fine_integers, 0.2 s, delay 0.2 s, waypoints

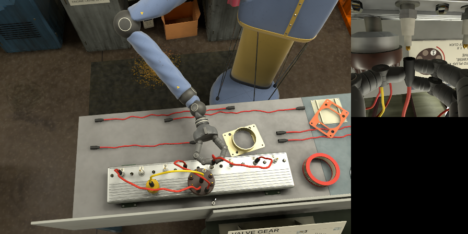R 854 -76 157, 83 55 -1, -55 83 7, 9, tips 0 -17 157, 15 15 159, -15 14 159. Base. Camera 1197 -87 1350, -38 -17 -91, -35 94 -3
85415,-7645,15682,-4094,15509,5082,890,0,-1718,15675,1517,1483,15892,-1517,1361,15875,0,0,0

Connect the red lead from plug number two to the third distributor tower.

85453,-7733,14741,-4099,15520,5075,0,0,337,14296,1517,-394,14857,-1517,-512,14831,-4,-8,-6
